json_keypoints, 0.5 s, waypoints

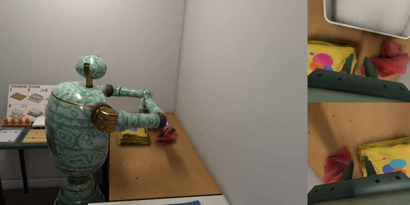R 504 8 118, 8 -4 -100, -89 46 -9, 32. L 576 133 118, 6 -5 -100, 88 -48 8, 32. Base. Camera -396 -1235 878, 56 75 -34, 81 -58 7
{"right": {"points": [494.2, 12.5, 237.9, 526.6, -3.9, 120.7, 481.0, 19.6, 116.1]}, "left": {"points": [568.8, 139.1, 237.1, 598.6, 120.2, 119.6, 553.3, 144.9, 115.5]}, "base": [0.0, 0.0, 0.000]}

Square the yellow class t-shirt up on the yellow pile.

{"right": {"points": [476.9, 20.6, 263.2, 502.2, 7.5, 144.5, 461.8, 28.2, 142.3]}, "left": {"points": [550.5, 147.2, 263.3, 573.3, 131.6, 144.3, 533.2, 153.4, 142.6]}}
